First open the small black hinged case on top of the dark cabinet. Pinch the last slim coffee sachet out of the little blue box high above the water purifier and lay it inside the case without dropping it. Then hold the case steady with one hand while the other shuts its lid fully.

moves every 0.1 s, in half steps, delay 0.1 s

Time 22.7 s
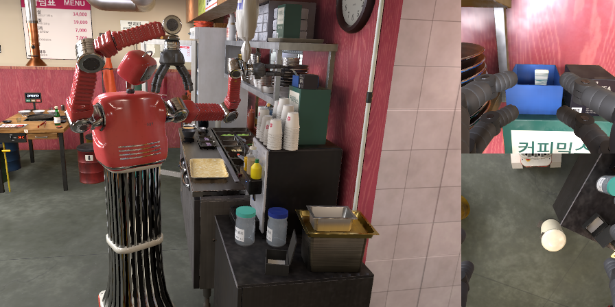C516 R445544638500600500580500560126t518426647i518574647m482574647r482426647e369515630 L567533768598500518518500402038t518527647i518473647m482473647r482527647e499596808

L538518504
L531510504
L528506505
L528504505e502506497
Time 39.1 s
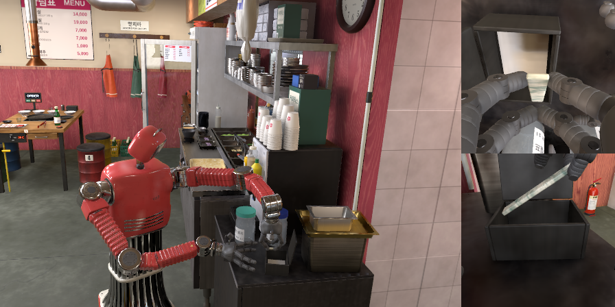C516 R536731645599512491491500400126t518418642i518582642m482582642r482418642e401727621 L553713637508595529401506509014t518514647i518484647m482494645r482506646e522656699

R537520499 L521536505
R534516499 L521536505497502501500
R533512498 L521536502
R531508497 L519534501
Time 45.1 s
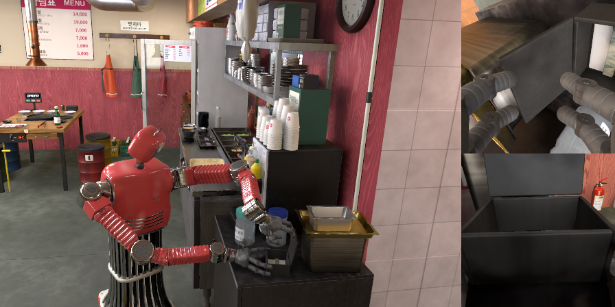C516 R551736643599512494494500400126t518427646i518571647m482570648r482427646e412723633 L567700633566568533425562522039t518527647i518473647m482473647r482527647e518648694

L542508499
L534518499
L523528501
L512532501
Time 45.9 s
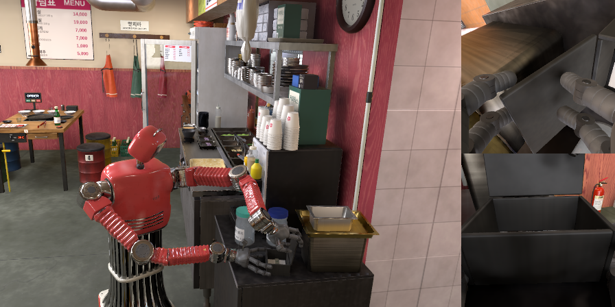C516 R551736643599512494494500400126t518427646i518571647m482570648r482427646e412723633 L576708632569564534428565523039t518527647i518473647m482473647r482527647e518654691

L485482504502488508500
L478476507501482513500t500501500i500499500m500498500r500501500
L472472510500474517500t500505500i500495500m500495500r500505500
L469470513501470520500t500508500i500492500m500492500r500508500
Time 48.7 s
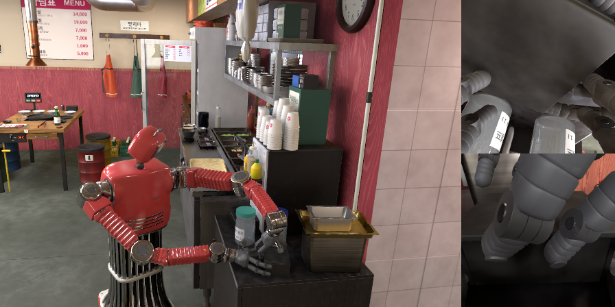C516 R551736643599512494494500400126t518426646i518571647m482570647r482427646e412723633 L552724648499587549406516470083t518548647i518449646m482452646r482547647e520661693

Rt500506502i500489504m500488504r500515505
Rt500502501i500496502m500496502r500505502 L496496502i500506501
Rt500499500i500500501m500501500r500500501 L493486503
Ri500499500r500499500 L492470497i500507501
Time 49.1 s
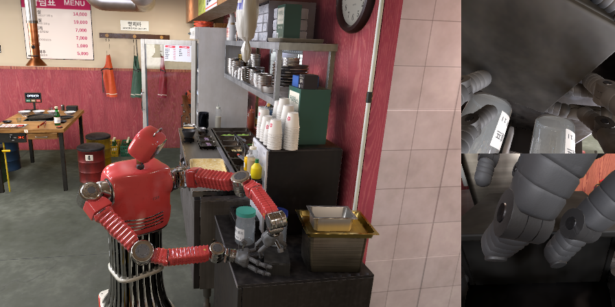C516 R551736643599512494494500400126t518426646i518572647m482572647r482426646e412723633 L552724648499587549406516470081t518548647i518451647m482452646r482547647e520661693

Rt500499500i500499500 L494454491i500502500
Ri500499500m500501500r500501500 L494444481494500501500i500499500
Rt500498499i500502499m500502499r500499499 L495440472490500500500i500497499
R492494502t500494497i500507497m500507496r500495497 L493430464487500501500
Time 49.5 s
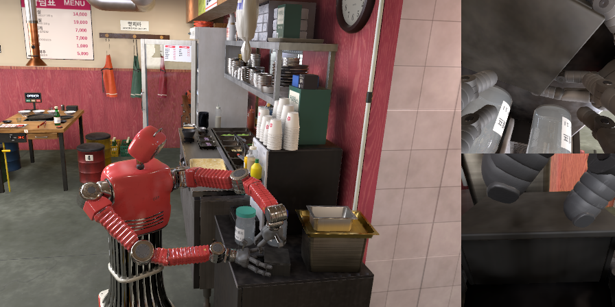C516 R551736643599512494494500400126t518424645i518573646m482574647r482424646e412723633 L551715645498588547406514470078t518548647i518454647m482452646r482547647e519658692

R479490502t500493496i500509495m500508495r500493495e482512490 L491426457486500500500
R464482502t500496498i500507496m500506497r500496497e469520479 L491432457486500500500
R454470503t500500499i500503498r500499499 L492446466487500501500
R443460502t500501501 L494462477
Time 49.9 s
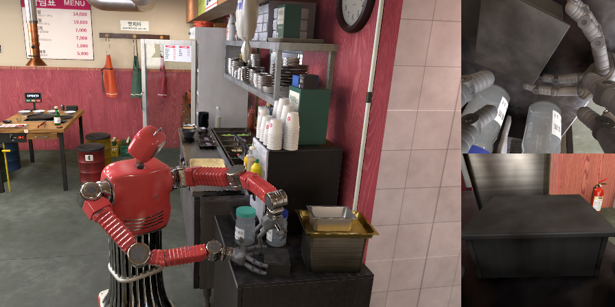C516 R545733644599512494493500400126t518418642i518582642m482581643r482419642e406726628 L549700635497593537406510468080t518548647i518452646m482452646r482547647e513651686

R437450503 L496474488496500499500
R438450506 L498486496
R445458506
R458468505
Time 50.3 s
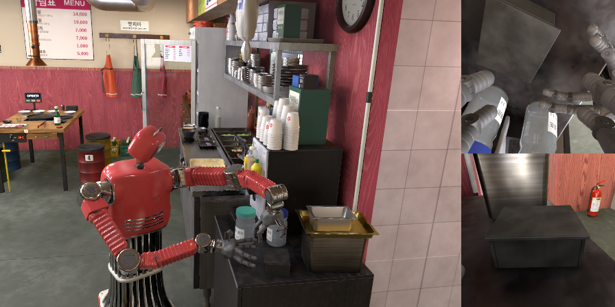C516 R534725645599512494494500400126t518418643i518582642m482581643r482419642e400727621 L549697633497594535406509468080t518548647i518452646m482452646r482547647e512650684

R472478502e486498478
hold
R496494499
hold
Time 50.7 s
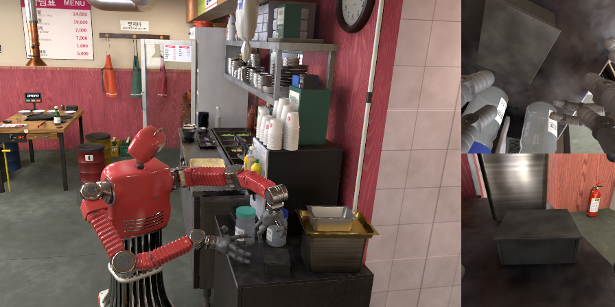C516 R529721645599513493493500400126t518418643i518582642m482581643r482419642e396727616 L549697633497593535406509468080t518548647i518452646m482452646r482547647e512650684

hold
hold
hold
hold
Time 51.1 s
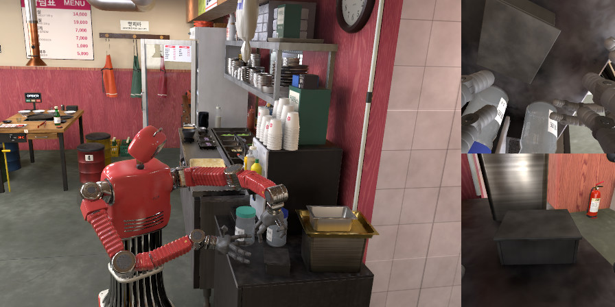C516 R529721645599512494494500400126t518418643i518582642m482581643r482419642e396727616 L549697633497593535406509468080t518548647i518452646m482452646r482547647e512650684

hold
hold
hold
hold
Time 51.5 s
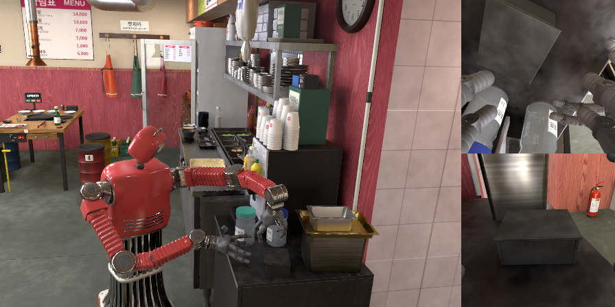C516 R529721645599512494494500400126t518418643i518582642m482581643r482419642e396727616 L549697633497593535406509468080t518548647i518452646m482452646r482547647e512650684

hold
hold
hold
hold
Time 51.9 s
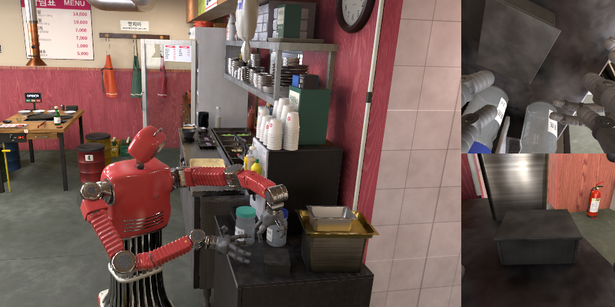C516 R529721645599512494494500400126t518418643i518582642m482581643r482419642e396727616 L549697633497593535406509468080t518548647i518452646m482452646r482547647e512650684

hold
hold
hold
hold
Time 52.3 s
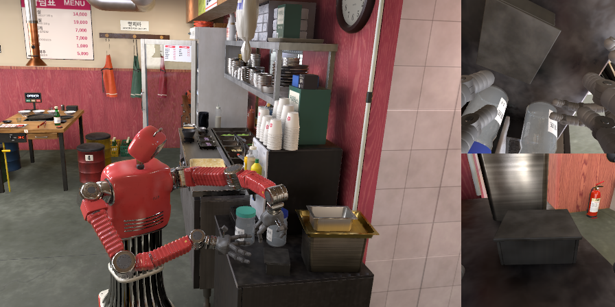C516 R529721645599512494494500400126t518418643i518582642m482581643r482419642e396727616 L549697633497593535406509468080t518548647i518452646m482452646r482547647e512650684

done
